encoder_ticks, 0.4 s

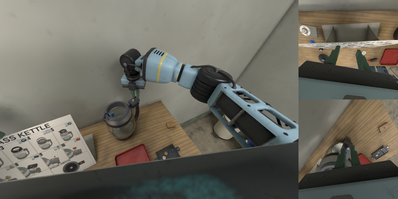R joints 93 3 -83 64 -98 94 -104, 516 15 241, 0 0 -100, -26 -97 0, 15. L joints 86 93 -69 112 94 -98 25, 312 514 301, -1 0 -100, 9 -100 0, 48. Torso joints 515. Base. Camera 94 -10 641, 69 -8 -72, -12 -99 0
3104,2078,1109,2774,932,3120,860,15,3023,3111,1261,3325,3118,932,2327,48,515,0,0,2048

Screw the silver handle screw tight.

3097,2074,1100,2771,923,3112,861,0,3023,3111,1261,3324,3118,932,2326,48,515,0,0,2048
